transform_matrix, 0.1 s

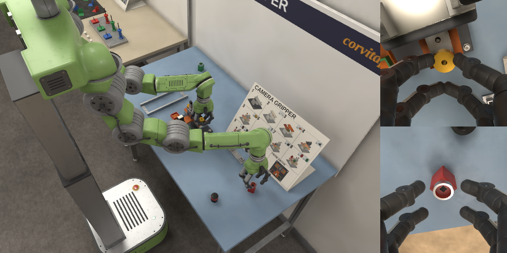R 505 -505 76, -3 -14 -99, 98 -22 0, 40, tips 19 -28 146, 18 28 147, -18 28 147, -18 -28 146. L 500 -126 104, 0 0 -100, 94 -35 0, 18, tips 20 17 147, 18 -17 147, -18 -4 143, -18 6 143. Base. Camera -48 -881 1174, 34 54 -77, 84 -55 -1
right matrix: 0.215 0.976 -0.034 0.505 0.965 -0.218 -0.144 -0.505 -0.148 -0.002 -0.989 0.076; gripper: 0.040; thumb: 0.019 -0.028 0.146; index: 0.018 0.028 0.147; middle: -0.018 0.028 0.147; ring: -0.018 -0.028 0.146
left matrix: 0.347 0.938 -0.003 0.500 0.938 -0.347 0.003 -0.126 0.002 -0.004 -1.000 0.104; gripper: 0.018; thumb: 0.020 0.017 0.147; index: 0.018 -0.017 0.147; middle: -0.018 -0.004 0.143; ring: -0.018 0.006 0.143
base: 0.000 0.000 0.000

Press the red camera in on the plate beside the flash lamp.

right matrix: 0.215 0.976 -0.034 0.504 0.965 -0.218 -0.144 -0.504 -0.148 -0.002 -0.989 0.076; gripper: 0.039; thumb: 0.019 -0.027 0.146; index: 0.018 0.026 0.146; middle: -0.018 0.027 0.147; ring: -0.018 -0.027 0.146
left matrix: 0.356 0.935 -0.004 0.500 0.935 -0.355 0.003 -0.127 0.001 -0.005 -1.000 0.104; gripper: 0.003; thumb: 0.018 -0.005 0.137; index: 0.020 0.013 0.132; middle: -0.018 0.015 0.132; ring: -0.018 -0.013 0.133
